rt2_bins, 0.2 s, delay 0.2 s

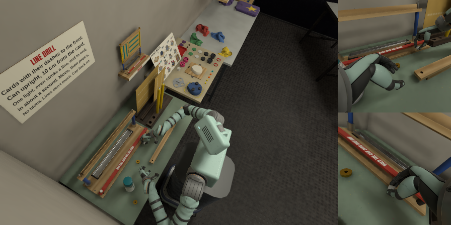R 474 -22 64, 1 34 -94, 100 9 4, 12, tips 13 28 104, 18 51 105, 4 54 105. L 357 167 92, -6 -62 -79, -100 9 0, 30, tips 12 -18 104, 18 -60 105, 4 -61 105. Base. Camera 177 517 1481, 14 -53 -84, -91 -40 10

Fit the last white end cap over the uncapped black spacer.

0 132 119 133 100 123 133 255 128 131 127 128 126 128 128 126 128 128 128 128 128 128 128 159 128 128 128 128 128 128 128 128 128 128 128 128
